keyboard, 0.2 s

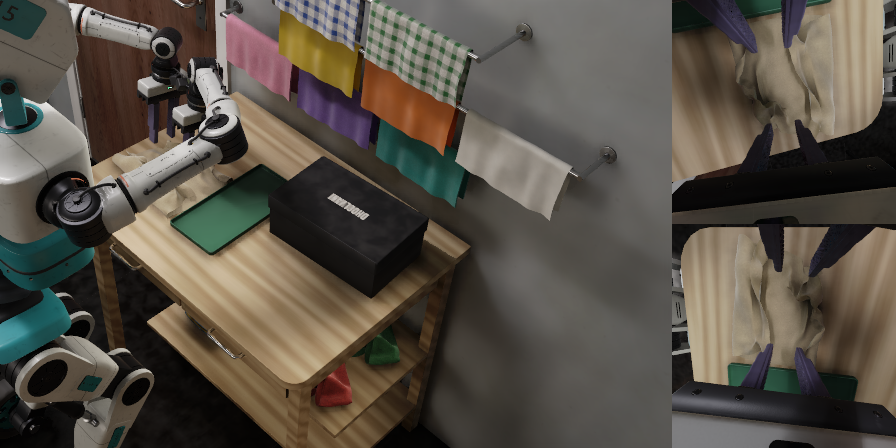R -248 1410 1644, -10 99 -9, 73 13 67, 41. L -346 1411 1748, -10 99 -9, -72 -14 -68, 41. Base. Camera 1480, 5 70 72, 100 -7 0

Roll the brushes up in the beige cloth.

R> d8 r10 w7 i4 l4 L> d8 r10 w7 i4 l4
